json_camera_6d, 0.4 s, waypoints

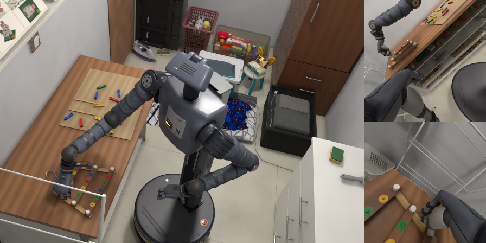R -544 354 1702, -11 66 74, -23 71 -67, 0, tips 15 41 124, 23 48 125, 7 49 125, -10 41 59, -21 41 54. L -50 380 1787, -11 66 75, 93 33 -15, 96, tips 15 12 123, 21 -106 124, 4 -106 125, -13 -107 122, -28 -104 102. Base. Camera 1622, 11 -66 -74
{"right": {"position": [-0.544, 0.354, 1.702], "rotation": [0.968, 0.240, -0.074, -0.227, 0.711, -0.666], "gripper": 0.000, "thumb": [0.015, 0.041, 0.124], "index": [0.023, 0.048, 0.125], "middle": [0.007, 0.049, 0.125], "ring": [-0.010, 0.041, 0.059], "little": [-0.021, 0.041, 0.054]}, "left": {"position": [-0.050, 0.380, 1.787], "rotation": [0.345, -0.679, 0.648, 0.932, 0.330, -0.150], "gripper": 0.096, "thumb": [0.015, 0.012, 0.123], "index": [0.021, -0.106, 0.124], "middle": [0.004, -0.106, 0.125], "ring": [-0.013, -0.107, 0.122], "little": [-0.028, -0.104, 0.102]}, "base": [0.000, 0.000, 0.000]}

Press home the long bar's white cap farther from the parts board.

{"right": {"position": [-0.475, 0.394, 1.679], "rotation": [0.968, 0.239, -0.075, -0.227, 0.712, -0.665], "gripper": 0.000, "thumb": [0.015, 0.044, 0.123], "index": [0.024, 0.049, 0.125], "middle": [0.006, 0.049, 0.124], "ring": [-0.010, 0.043, 0.057], "little": [-0.021, 0.042, 0.052]}, "left": {"position": [-0.051, 0.380, 1.787], "rotation": [0.345, -0.679, 0.648, 0.932, 0.329, -0.151], "gripper": 0.096, "thumb": [0.015, 0.012, 0.123], "index": [0.021, -0.106, 0.124], "middle": [0.004, -0.106, 0.125], "ring": [-0.013, -0.107, 0.122], "little": [-0.028, -0.104, 0.102]}, "base": [0.000, 0.000, 0.000]}
